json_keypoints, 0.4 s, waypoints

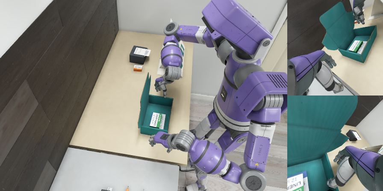R 291 -217 129, -8 18 -98, 32 -93 -20, 58, tips 15 10 124, 21 83 125, 4 83 125, -12 84 121. L 370 134 138, 1 -1 -100, -64 77 -1, 62, tips 15 -8 125, 21 -85 126, 4 -86 125, -13 -86 122. Base. Camera 571 646 1147, -13 -64 -76, -98 18 1
{"right": {"points": [300.6, -238.6, 247.0, 279.1, -180.9, 136.9, 303.8, -253.0, 121.8], "thumb": [15.1, 10.3, 124.4], "index": [21.3, 83.0, 125.2], "middle": [4.0, 82.9, 125.0], "ring": [-12.4, 84.0, 121.4]}, "left": {"points": [369.8, 134.7, 257.6, 344.1, 165.4, 137.2, 396.9, 102.2, 138.0], "thumb": [14.8, -8.2, 124.6], "index": [20.8, -85.3, 125.8], "middle": [4.2, -85.8, 125.3], "ring": [-12.6, -86.2, 122.0]}, "base": [0.0, 0.0, 0.000]}

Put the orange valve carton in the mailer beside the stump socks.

{"right": {"points": [259.0, -362.4, 236.5, 256.3, -318.9, 118.2, 260.1, -396.5, 115.1], "thumb": [15.3, 9.9, 124.4], "index": [21.3, 83.2, 125.2], "middle": [4.0, 82.5, 125.0], "ring": [-12.4, 84.4, 121.4]}, "left": {"points": [369.7, 134.6, 256.9, 343.9, 165.3, 136.6, 396.6, 102.2, 137.3], "thumb": [14.9, -8.0, 124.2], "middle": [4.1, -86.0, 125.2], "ring": [-12.6, -86.3, 122.0]}}
